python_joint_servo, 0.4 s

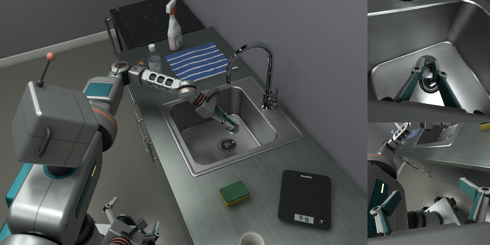R joints 68 44 -25 144 -97 84 6, 358 -62 1037, -5 87 -48, 84 -22 -49, 144. L joints -7 87 18 113 -122 48 8, 643 525 857, 72 -11 -68, -16 -99 0, 19. Torso joints 167. Camera 684 -621 1994, -16 70 -69, 99 12 -11
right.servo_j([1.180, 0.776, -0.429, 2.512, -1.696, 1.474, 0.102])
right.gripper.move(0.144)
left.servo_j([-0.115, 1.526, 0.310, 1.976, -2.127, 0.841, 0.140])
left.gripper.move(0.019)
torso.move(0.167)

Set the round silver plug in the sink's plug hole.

right.servo_j([1.184, 0.775, -0.427, 2.513, -1.696, 1.475, 0.105])
left.servo_j([-0.211, 1.452, 0.301, 2.007, -2.111, 0.775, 0.029])
left.gripper.move(0.000)
torso.move(0.166)
